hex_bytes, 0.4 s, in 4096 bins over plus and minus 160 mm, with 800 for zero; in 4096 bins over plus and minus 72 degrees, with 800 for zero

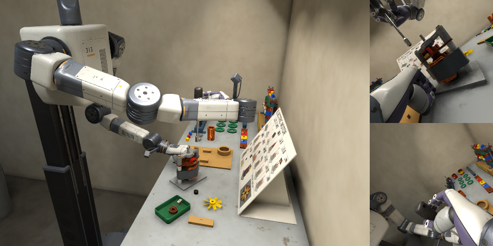R 52 296 931, -91 14 39, 40 3 92, 26, tips 15 24 124, 24 64 125, 6 65 125, -10 43 56, -22 41 51. L 23 627 961, 58 77 -26, -71 64 31, 0, tips 21 -44 80, 17 -49 125, 6 -44 74, -10 -41 66, -22 -39 60. Base. Camera 644, 0 39 92, 100 1 0

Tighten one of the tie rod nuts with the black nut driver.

7C9809805800800800E31800800800800800800800800800800800800800800800800800800800800800FFF800800800800800800800800800800800800800800800800800800
